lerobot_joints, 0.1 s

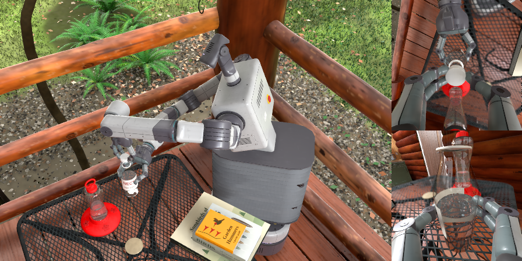R joints 78 -17 -69 66 -120 22 -106, 531 460 825, 20 96 -18, 98 -21 0, 58, tips 0 -37 145, 12 37 146, -12 38 147. L joints 30 136 -9 99 -46 83 159, 530 457 962, 0 0 -100, -93 37 0, 27, tips 0 22 144, 12 -22 146, -12 -23 146. Torso joints 59. Camera 13 1406 2127, 16 -70 -70, -97 -23 0
{"right_j1.pos": 77.8, "right_j2.pos": -17.2, "right_j3.pos": -68.9, "right_j4.pos": 66.5, "right_j5.pos": -119.8, "right_j6.pos": 21.8, "right_j7.pos": -105.7, "right_grip.pos": 46, "right_thumb_x.pos": 0.0, "right_thumb_y.pos": -37.1, "right_thumb_z.pos": 144.5, "right_index_x.pos": 11.5, "right_index_y.pos": 37.1, "right_index_z.pos": 146.4, "right_middle_x.pos": -11.5, "right_middle_y.pos": 37.9, "right_middle_z.pos": 146.5, "left_j1.pos": 29.9, "left_j2.pos": 135.5, "left_j3.pos": -8.6, "left_j4.pos": 99.4, "left_j5.pos": -45.5, "left_j6.pos": 82.7, "left_j7.pos": 159.0, "left_grip.pos": 22, "left_thumb_x.pos": 0.0, "left_thumb_y.pos": 22.3, "left_thumb_z.pos": 144.4, "left_index_x.pos": 11.5, "left_index_y.pos": -21.9, "left_index_z.pos": 146.0, "left_middle_x.pos": -11.5, "left_middle_y.pos": -22.6, "left_middle_z.pos": 146.1, "t1.pos": 59.2}

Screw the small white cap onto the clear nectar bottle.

{"right_j1.pos": 77.8, "right_j2.pos": -17.1, "right_j3.pos": -68.9, "right_j4.pos": 66.5, "right_j5.pos": -119.9, "right_j6.pos": 21.8, "right_j7.pos": -105.7, "right_grip.pos": 34, "right_thumb_x.pos": 0.0, "right_thumb_y.pos": -8.6, "right_thumb_z.pos": 136.7, "right_index_x.pos": 11.5, "right_index_y.pos": 13.5, "right_index_z.pos": 141.4, "right_middle_x.pos": -11.5, "right_middle_y.pos": 13.3, "right_middle_z.pos": 141.5, "left_j1.pos": 29.7, "left_j2.pos": 135.2, "left_j3.pos": -8.9, "left_j4.pos": 100.1, "left_j5.pos": -45.9, "left_j6.pos": 81.8, "left_j7.pos": 159.2, "left_grip.pos": 10, "left_thumb_x.pos": 0.0, "left_thumb_y.pos": -2.2, "left_thumb_z.pos": 133.5, "left_index_x.pos": 11.5, "left_index_y.pos": -1.4, "left_index_z.pos": 138.1, "left_middle_x.pos": -11.5, "left_middle_y.pos": -1.1, "left_middle_z.pos": 138.4, "t1.pos": 59.3}
